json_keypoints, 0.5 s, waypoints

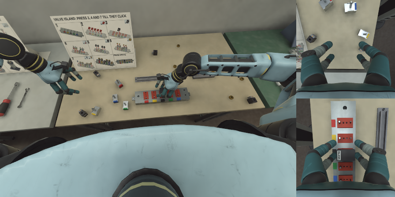R 363 -98 79, 1 43 -90, 100 0 0, 42, tips 19 -29 131, 19 29 131, -19 31 131, -19 -30 131. L 388 320 164, 0 -22 -98, -100 0 0, 61, tips 19 38 131, 19 -38 131, -19 -38 131, -19 39 131. Base. Camera 111 -5 570, 39 -4 -92, -9 -100 0
{"right": {"points": [361.9, -149.5, 187.5, 331.8, -98.1, 78.8, 393.4, -98.4, 79.1], "thumb": [18.6, -28.9, 130.9], "index": [18.6, 28.8, 130.9], "middle": [-18.6, 30.8, 131.3], "ring": [-18.6, -30.5, 131.3]}, "left": {"points": [387.5, 346.4, 281.5, 347.6, 320.0, 164.3, 428.2, 319.6, 164.7], "thumb": [18.6, 38.4, 131.2], "index": [18.6, -38.4, 130.8], "middle": [-18.6, -38.2, 130.7], "ring": [-18.6, 38.6, 130.9]}, "base": [0.0, 0.0, 0.000]}

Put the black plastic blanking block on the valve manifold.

{"right": {"points": [360.7, -149.7, 180.8, 330.2, -98.4, 72.2, 392.0, -98.6, 72.3], "thumb": [18.6, -29.3, 131.0], "index": [18.6, 28.9, 130.6], "middle": [-18.6, 14.7, 127.4], "ring": [-18.6, -14.5, 127.4]}, "left": {"points": [387.0, 346.4, 281.6, 347.1, 320.0, 164.5, 427.7, 319.6, 164.8], "thumb": [18.6, 38.2, 131.2], "index": [18.6, -38.6, 130.8], "middle": [-18.6, -37.6, 130.8], "ring": [-18.6, 38.9, 130.9]}, "base": [0.1, 0.2, 0.000]}
